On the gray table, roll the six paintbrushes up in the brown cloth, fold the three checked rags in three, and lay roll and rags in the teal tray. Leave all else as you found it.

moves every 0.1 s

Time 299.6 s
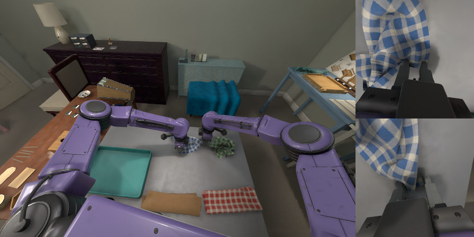C549 R543665348500600500511500599043e586567290 L505664335501600501485501401025e430575321

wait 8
L499504500
hold
hold
L499503499
R500504500
hold
R500503500 L500504500
hold
hold
L499503500
hold
hold
R500504500
hold
R500503500
L500504500
hold
hold
L499503500
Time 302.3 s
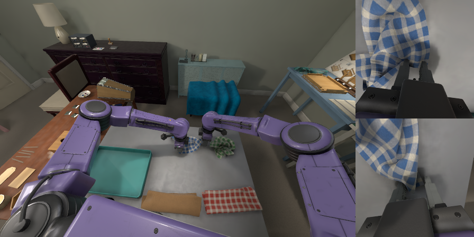C549 R543665348500600500511500599043e586567290 L505664335501600501486501401025e430575321

hold
R500504500
hold
R500503500
L500504500
hold
hold
L499503500
hold
R500504500
hold
R500503500
L500504500
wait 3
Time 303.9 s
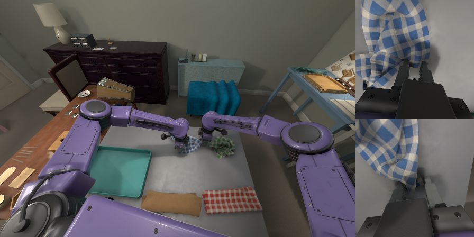C549 R543665348500600500511500599043e586567290 L505664335501600501486501401025e430574321

R500504500500500500491 L499503500499500500496
hold
hold
R500503501500500500503
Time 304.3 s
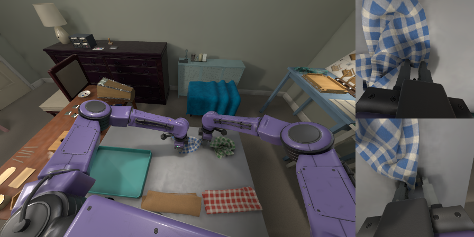C549 R543665348500600500511500599034e586567290 L505664335501600500486501401021e429575321

R500503501500500500496 L499504500500500501496
hold
R500503500
hold
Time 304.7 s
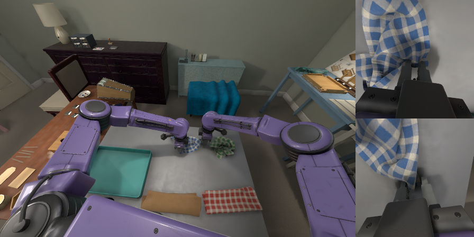C549 R543665348500600500511500599030e586567290 L505664335501600501486501401017e430574321

R500503500500500500493 L500503500499500501496
hold
hold
L499504499
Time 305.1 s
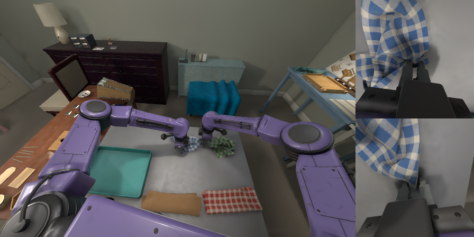C549 R543665348500600500511500599023e586567290 L505664336501600501486501401013e430574321

R500503500500500500494 L499504499500501500497
hold
L499503500
L499503500499500501500
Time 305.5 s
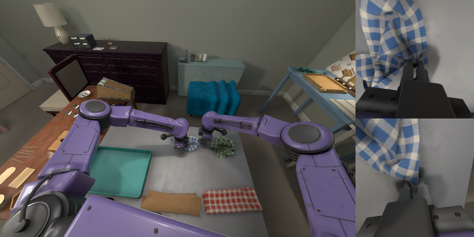C549 R543665348500600500511500599017e586567290 L505664335501600501485501401011e430574321

R500503501500500500494 L499504500499500501497
hold
L499503500499500501503
hold
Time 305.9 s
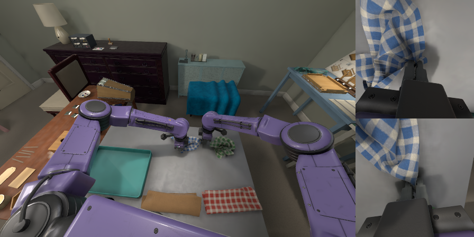C549 R543665348500600500511500599011e586567290 L505664335501600501485501401008e430574321

R500503501500500500496 L500504500499500500497
L500504500500500500500
hold
L499503501500500501504
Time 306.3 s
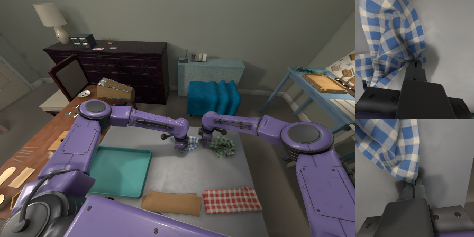C549 R543665348500600500510500599007e586567290 L505664335501600501486501401003e430574321

L499503501499500501495
hold
hold
L499504500
hold
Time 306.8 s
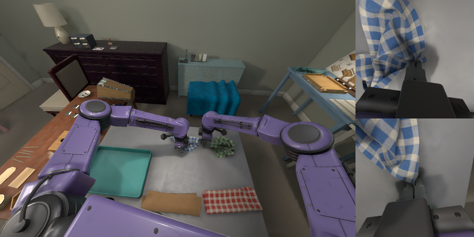C549 R543665348500600500510500599007e586567290 L505664335501600500486500401002e430574321

hold
hold
hold
L500503501
hold
hold
hold
L499504500
hold
L499503500
hold
hold
hold
L500504501
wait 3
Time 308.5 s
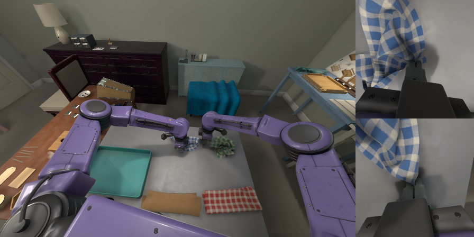C549 R543665348500600500510500599007e586567290 L505664335501600500486500401002e430574321

L499503500
R500504500
hold
R500503500
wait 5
L500504501
hold
hold
L499503500
R500504500
hold
hold
R500503500
hold
L500504501
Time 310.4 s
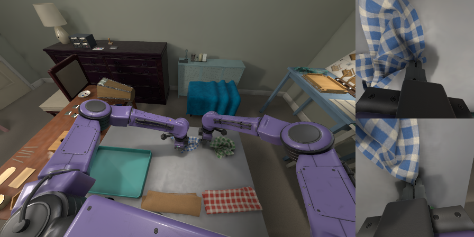C549 R543665348500600500510500599007e586567290 L505664335501600500486500401002e430574321

hold
L499503500
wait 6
L500504501
hold
hold
L499503500
hold
hold
hold
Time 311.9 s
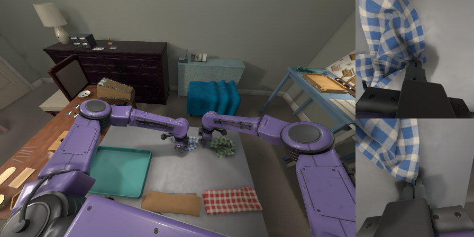C549 R543665348500600500510500599007e586567290 L505664335501600500486500401002e430574321

R500499500 L499499501
R500493500 L499493502
R500484500 L498485503
R500475500 L497477503
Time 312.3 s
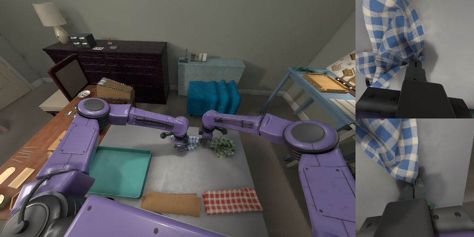C549 R543662347500600500511500599007e586565289 L504661335500600500485500401002e429572320

R499468499 L496469503e491486498
R498462499e505479495 L495463504
R496460499500501500500e504478494 L494461506
R495460498e504479493 L492460507
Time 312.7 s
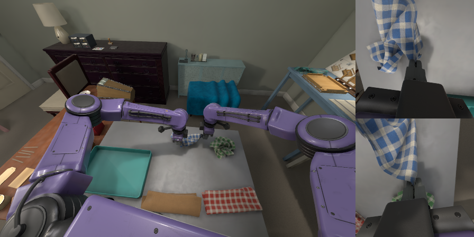C549 R542649347500600500511500599007e588558288 L502649337501600500486500401002e425567319

R494459498e501478494 L491460508
R493459498e500479494 L489460508
R492460499e498480494 L488461508
R492461499499501500500e496481495 L488461509
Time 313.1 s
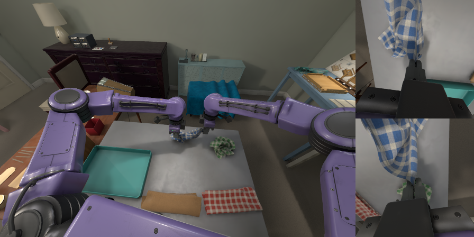C549 R540635347500600501511499599007e588550285 L499635340501600500485500401002e421561317

R491461499e496481494 L489461510
R492461498e496482494 L489461510
R491461498e496483494 L488461510
R491461498500501500500 L488461510
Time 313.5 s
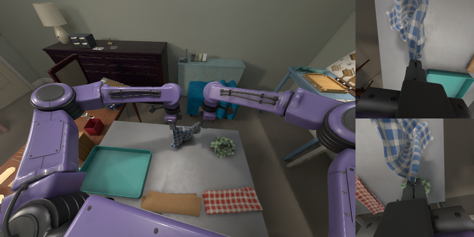C549 R536621346500600500512500599007e587543283 L495621344501600500486500401002e417555315

R491461499 L488461510
R492461499 L489461509500500501500
R492461499 L488461509
R492461498500501500500 L488461509
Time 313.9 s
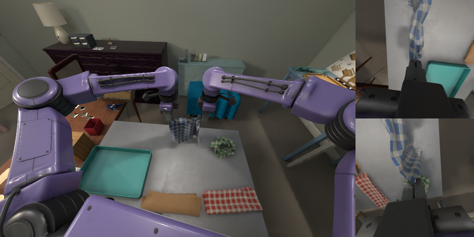C549 R534607346500600500513500599007e585537281 L490607347500600500485500401002e415549312

R491461498e492487495 L488461510
R491462498 L488461510
R492465499 L490465509
R494470499 L491470507e499491495
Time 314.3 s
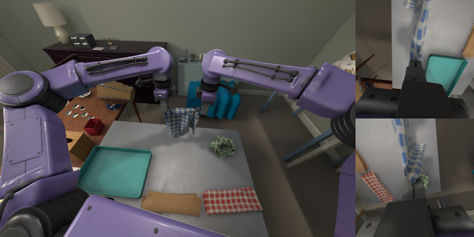C549 R531594345500600500514500599007e582532279 L486594350500600500485500401002e414543309

R495477499 L494478505e500494497
R497483499500501500500 L495483504e500496498
hold
R500496500 L499496501
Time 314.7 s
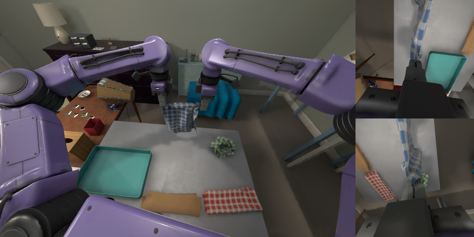C549 R530589345500600500515500599007e580530278 L485589351500600500485500401002e414541308

hold
hold
L500500500
hold
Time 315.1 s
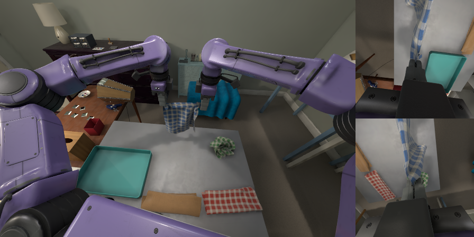C549 R530589345500600500515500599007e580530278 L485589351500600500485500401002e414541308

hold
hold
hold
hold
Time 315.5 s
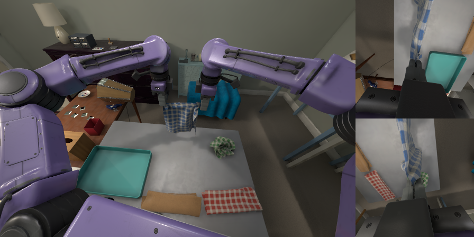C549 R530589345500600500515500599007e580530278 L485589352500600500485500401002e414541308

hold
hold
hold
hold
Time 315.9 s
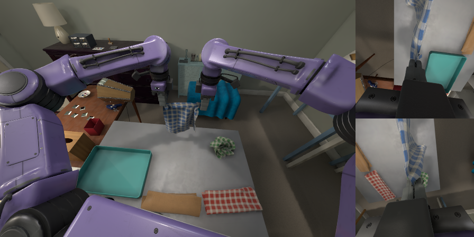C549 R530589345500600500515500599007e580530278 L485589351500600500485500401002e414541308

hold
hold
hold
hold
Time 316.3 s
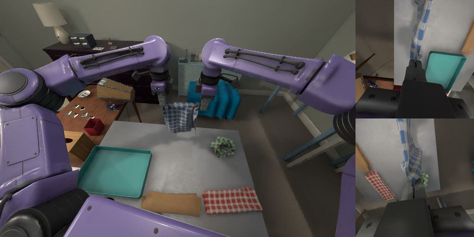C549 R530589345500600500515500599007e580530278 L485589351500600500485500401002e414541308

hold
hold
hold
hold
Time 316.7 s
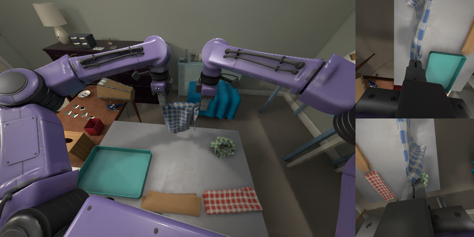C549 R530589345500600500515500599007e580530278 L485589351500600500485500401002e414541308

hold
hold
hold
hold
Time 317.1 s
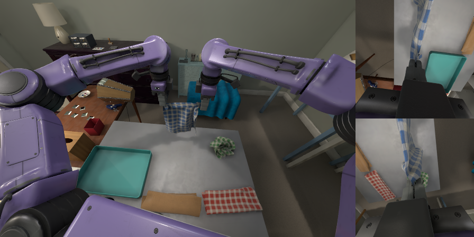C549 R530589345500600500515500599007e580530278 L485589351500600500485500401002e414541308

hold
R500500500
R500501500e500498502 L500501500e499498501
Re501494503 Le498495502
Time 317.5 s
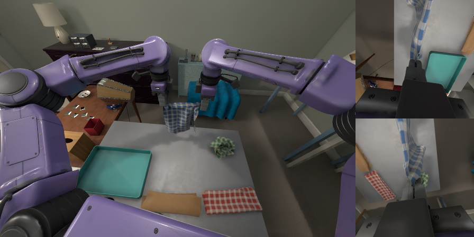C549 R530589345500600500515500599007e580531278 L485589352500600500485500401002e414542308

Re502490504 Le497491502
Re503487504 Le497489503
Re503485504 Le497488503
Re503485504 Le497487503
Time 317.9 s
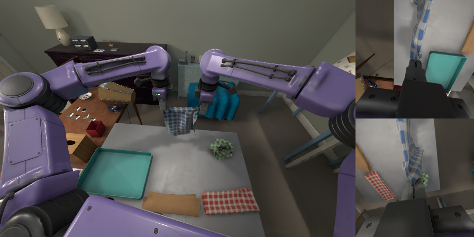C549 R530596345500600500515500599007e581533279 L485596352500600500485500401002e413545309

Re502486505 L500500500e497488503
R500500500e502487504 L500499500e498489503
R500499500e501489503 Le498491502
Re501493502
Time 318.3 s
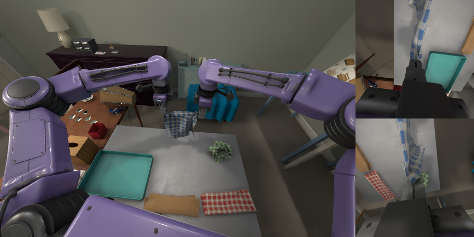C549 R530603345500600500515500599007e581535280 L485603352500600500485500401002e412548310

hold
hold
hold
hold
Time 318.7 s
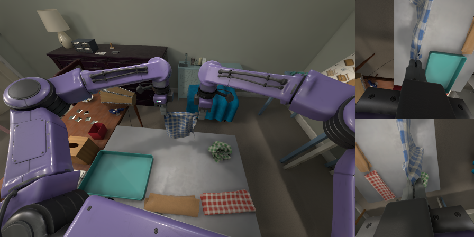C549 R530603345500600500515500599007e582535281 L485603352500600500485500401002e412548310

hold
hold
hold
hold
R501502502 L501502502
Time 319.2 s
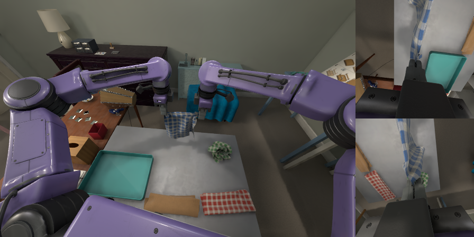C549 R530603345500600500515500599007e582535281 L485603352500600500485500401002e412548310

R503504505 L503505505
R506508509 L506508510
R508511513 L508511513
R510515517 L511515517
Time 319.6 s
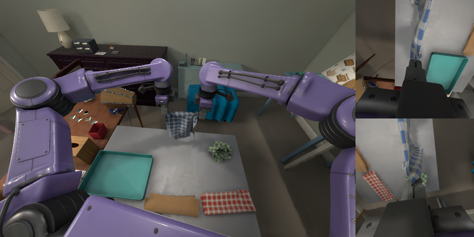C549 R531606348500600500515500599007e581537282 L486606355500600500485500401002e415549312

R512518520500499500500 L512518520
R513520522 L513520522
R513521521 L513521522
R511524518 L511523518e515515509
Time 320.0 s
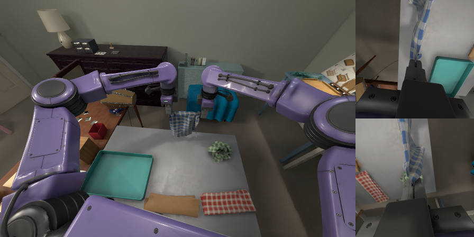C549 R535612355500600500514500599007e580543285 L491612362499600499485499401002e421552315

R509527513 L509527512
R504529505 L505529504501500499500
R501530498e504513504 L501531498
R498530491502500499500e508508501 L498530491502500499500
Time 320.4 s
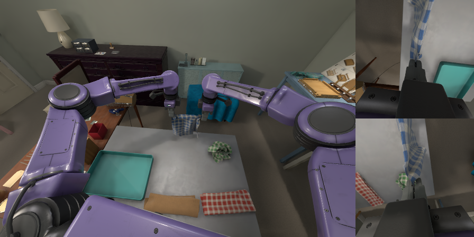C549 R537622358500600500514500599007e579549288 L493622364500600500485500401002e424557317

R496528487503500499500 L496528487503500500500
R495526482504500499500 L495526483504500500500
R494523480504500500500 L493524480504500499500e483509496
R492522478505500500500 L492522478504500499500e482508495
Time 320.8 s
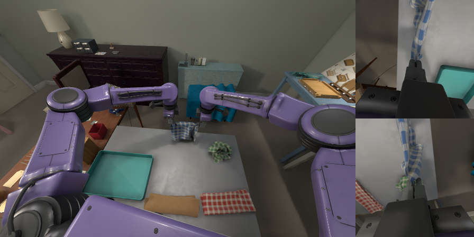C549 R536632353501600504514496599007e582549287 L491632359500600504485504401002e419560317

R492522478505500500500 L492521478505500499500e481508494
R491521478505500499500 L492521478505500499500e483507494
R492521478505500499500 L492522477505500499500e484507494
R492521478505500499500 L492522477505500499500e485507494
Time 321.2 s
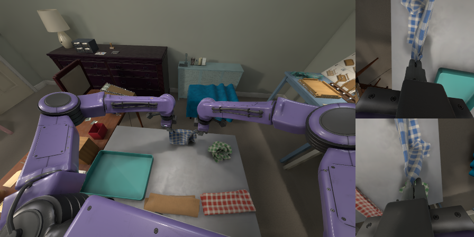C549 R533640345502599510514490598007e584547286 L489640352502599510486510402002e413563315

R492522477505500499500 L492521478505500499500e485508494
R492521477505500499500 L492521478505500499500
R492521478505500500500 L492521478506500500500
R492521478506500500500 L492522478506500500500
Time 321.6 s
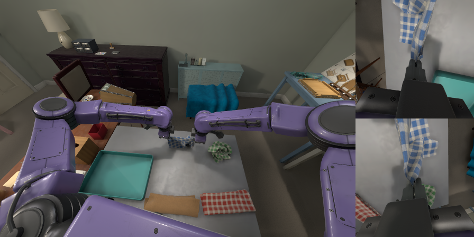C549 R530648337503599516514483598007e583545285 L486648344503599517486517402002e408566313

R493521478506500499500e489495501 L492521478506500499500
R492521478507500499500e485495502 L492521478507500499500
R492520478508500499500e481495502 L491521478508500499500
R492520478509500498500e476494502 L492521478509500499500
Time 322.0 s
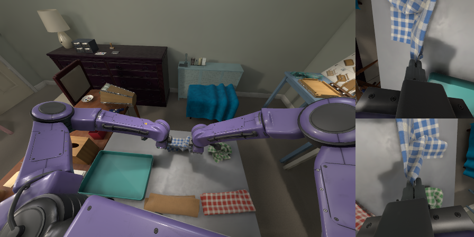C549 R528655330504597525514475596007e578543286 L483655336503597525486525404002e405569311

R492520478509500498500 L492520478509500498500
R492520478509500498500 L492520477509500498500
R492520478509500499500 L492519478510500498500
R492520478509500499500 L492520478510500499500
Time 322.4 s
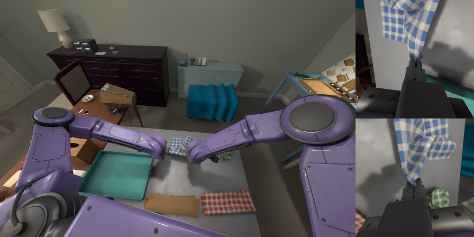C549 R525662322506593535513464593007e568543287 L480662328505593536487536408002e403573309

R492520478509500499500 L493520478510500499500e496520497
R492520478510500499500 L493520478509500499500
R492520478510500499500e488525509 L492519478509500498500
R491519477510500499500e494533510 L492519477509500498500
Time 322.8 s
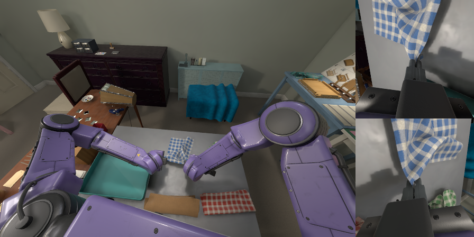C549 R523669315507589544512455589007e561549290 L478669322506589545487545412002e402580308

R491517477509500499500e500537510 L492517477509500498500
R492514478508500499500e504536509 L493514478508500499500
R493511481506500499500e503534506 L494511481507500499500
R495508485505500499500e503527504 L495508484
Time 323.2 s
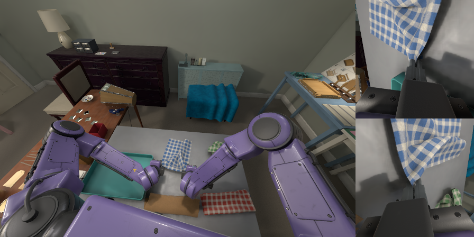C549 R519675307508584554512445583007e562561293 L475675313508583554488555417002e402587307

R496505488e503521502 L496505488503500500500
R498502493502500500500 L498502493502500500500
L499501497
hold
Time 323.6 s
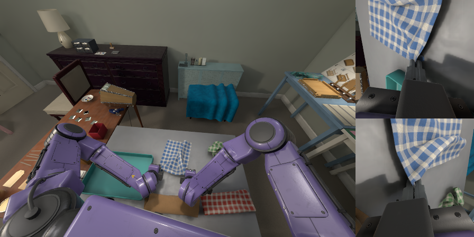C549 R518676304509582557511443581007e563566293 L474676310508582557488558419002e402589307

hold
hold
R500501499500500500497 L500501500500500500510
R500502499 L500501499499500500507
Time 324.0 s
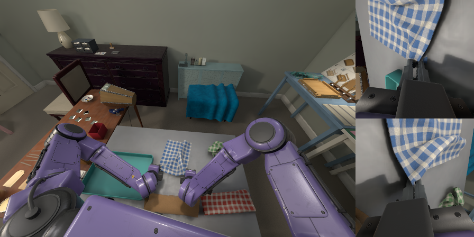C549 R518676304509582557512443581007e563566293 L474676310508582557488558419012e402589306

R500502498500500501500 L500501499499500500496
R500501498499500501508 L500500498498500500507
R500499495496500501500 L499499496496500501500
R499497492492500501505 L499497492492500501503
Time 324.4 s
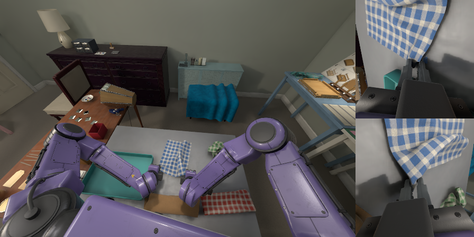C549 R518676302508584554512445583019e563566293 L474676309508584554488555417018e402589306

R498495488487500502500 L498495488487500502500
R498492485483500502503 L498492485483500503503
R498488487480500503500 L498488486481500503500
R499483491479500503503 L499483491480500503504
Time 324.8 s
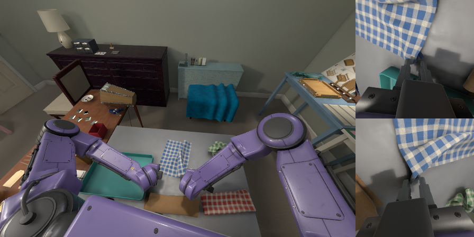C549 R518673298506593536513463592025e568561293 L473673304505593536487537408025e400584306

R500478497479500503500e528479492 L500478497479500503500
R501474502480500503504e528481491 L502474503480500503503
R502474510483500503500e527484491 L505473510483500503500
R503475517487500503503e524489492 L508474516486499502503
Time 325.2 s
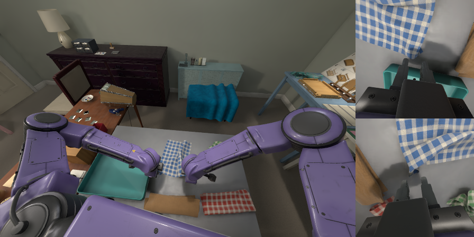C549 R518664299502599514514485598032e578554290 L474664306502599515486515402031e397574306

R504477522490500502500e522493493 L510476520489500502500
R506478524491500502503 L510478523491500501504
R506479525492500501500 L511479525492500501500
R507480526493500501500 L511480526493500501500e508491506
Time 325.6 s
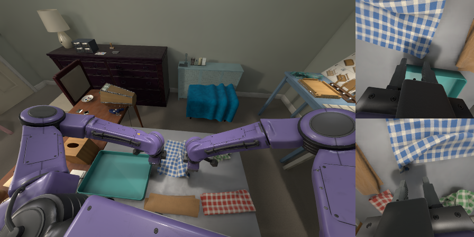C549 R520657307500600504514496599035e585552287 L477657314500600503486504401035e400569307

R506483528 L511483527495500501500
R507486530497500500505 L512486529497500500505
R507489531 L512489531
R508490532e502506501 L512490531
